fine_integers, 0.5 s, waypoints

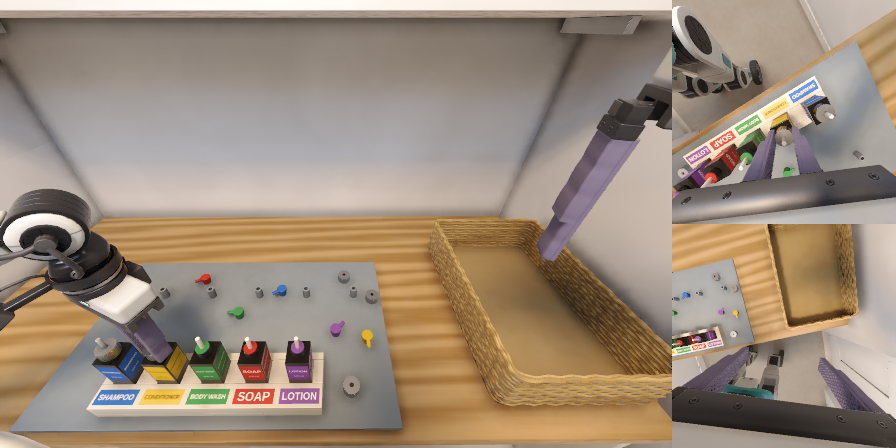R 405 -173 392, 0 0 -100, 0 -100 0, 128. L 256 392 136, 0 0 -100, 4 100 0, 30. Base. Head 20 37. Camera 151 29 563, 75 27 -60, 34 -94 0
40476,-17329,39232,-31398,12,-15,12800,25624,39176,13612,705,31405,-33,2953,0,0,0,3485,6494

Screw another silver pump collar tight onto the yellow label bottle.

40494,-17305,39248,-31398,13,-15,12800,25719,39212,13513,5063,31008,-52,2051,-2,-1,2,3478,6495
